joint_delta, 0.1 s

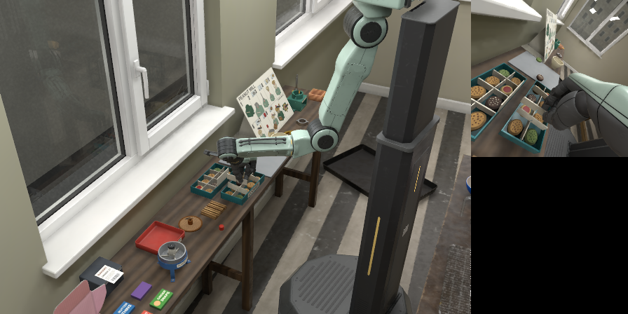R joints -43 9 81 -35 -113 119, 440 166 88, 1 -7 -100, 12 -99 7, 0, tips 20 48 148, 31 63 149, 8 64 149, -13 51 68. Torso joints 717. Camera -584 1530 1321, 51 -66 -55, -79 -61 -1

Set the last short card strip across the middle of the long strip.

R529470522487521479500t503522490i497489495m499489494r500499500
